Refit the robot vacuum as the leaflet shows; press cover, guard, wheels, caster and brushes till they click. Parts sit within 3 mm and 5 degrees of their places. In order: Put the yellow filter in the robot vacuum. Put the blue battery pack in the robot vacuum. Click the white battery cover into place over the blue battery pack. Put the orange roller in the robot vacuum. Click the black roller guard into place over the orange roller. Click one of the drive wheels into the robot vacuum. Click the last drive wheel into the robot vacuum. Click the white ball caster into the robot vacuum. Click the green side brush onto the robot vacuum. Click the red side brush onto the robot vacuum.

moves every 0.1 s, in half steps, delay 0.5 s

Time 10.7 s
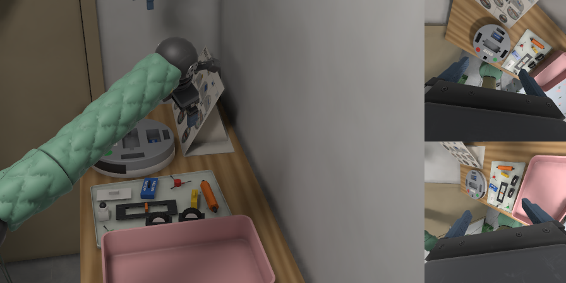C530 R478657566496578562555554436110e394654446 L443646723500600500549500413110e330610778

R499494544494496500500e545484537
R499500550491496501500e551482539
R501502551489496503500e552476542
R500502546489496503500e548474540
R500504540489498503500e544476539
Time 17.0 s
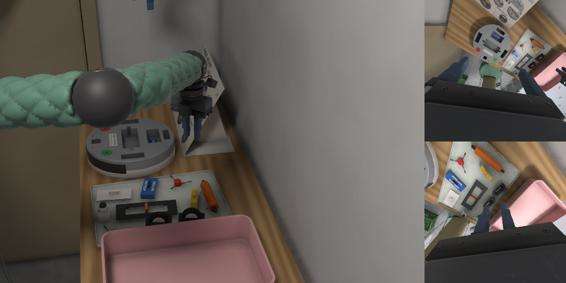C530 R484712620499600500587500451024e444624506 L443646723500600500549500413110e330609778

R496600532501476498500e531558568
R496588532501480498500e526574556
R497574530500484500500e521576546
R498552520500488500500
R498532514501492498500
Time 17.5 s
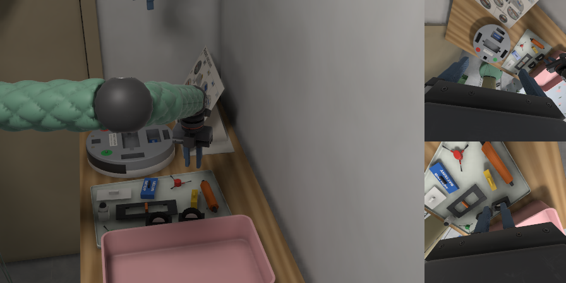C530 R485741627500600500597500475024e451634518 L443646723500600500549500413110e330610778

R496512507
hold
hold
hold
hold
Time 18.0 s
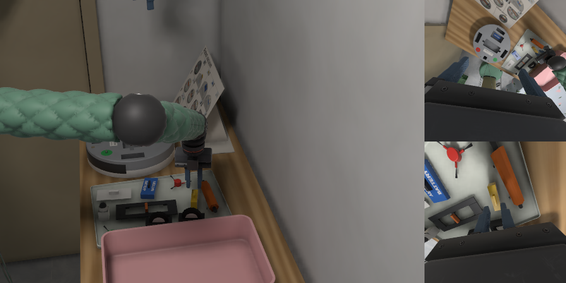C530 R484767636499600500600501495024e457648529 L443646723500600500549500413110e330610778

hold
R500498500
hold
hold
hold
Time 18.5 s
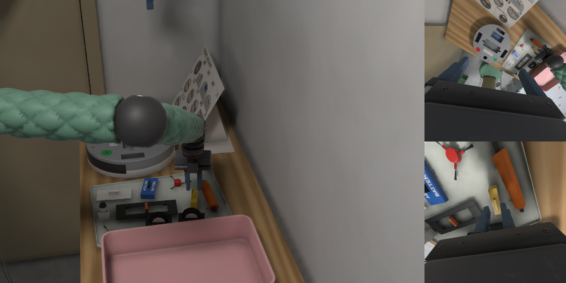C530 R484769637500600500600500496024e457649530 L443646723500600500549500413110e330610778

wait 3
R497510501
R497522503
R497524501
R497516501
hold
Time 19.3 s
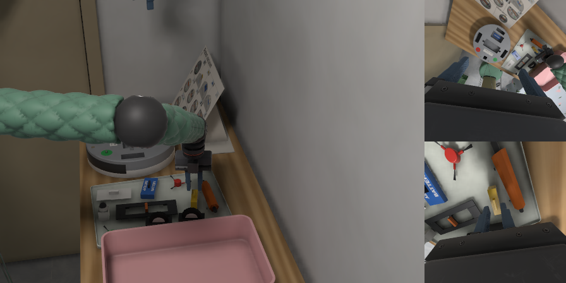C530 R485769637500600500600500496024e457650530 L443646723500600500549500413110e330610778

R496500499
R496496499500500500476
hold
R497496501
hold
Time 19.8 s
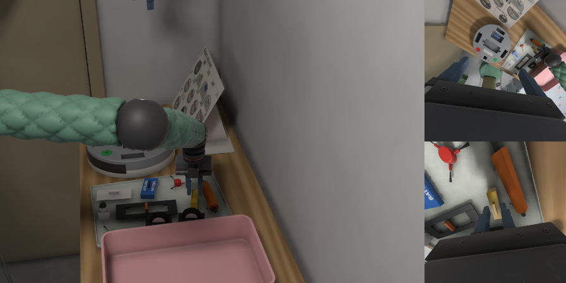C530 R485774637500600500600500496024e457652531 L443646723500600500549500413110e330610778

R497494501
R496480507
R491462520500498500500e505486525
R482454549500496500500
R473456578500494500500
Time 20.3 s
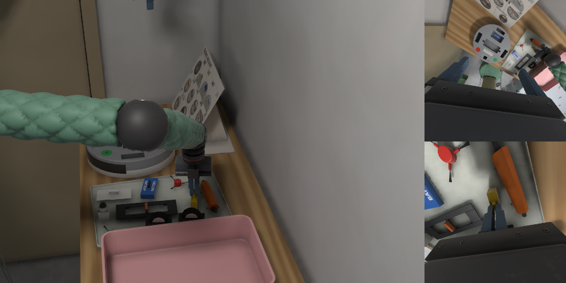C530 R485774637500600500600500496005e457653531 L443646723500600500549500413110e330610778

R467462597498494499500e516498589
R467468599498494499500e514494597
R467472599500492500500e510496600
R466476596502492501500e507506597
R469470599503492499500
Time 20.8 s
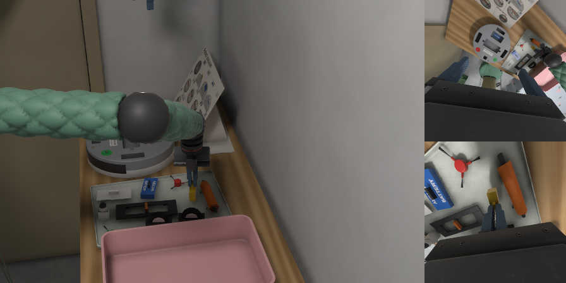C530 R483768642500600500600500497005e458649534 L443646723500600500549500413110e329610778

R467474599501492498500
R465476598500492500500e498510600
R464478602500492500500e494510605
R469480599500492500500e491514602
R467482597500492500500e487516601
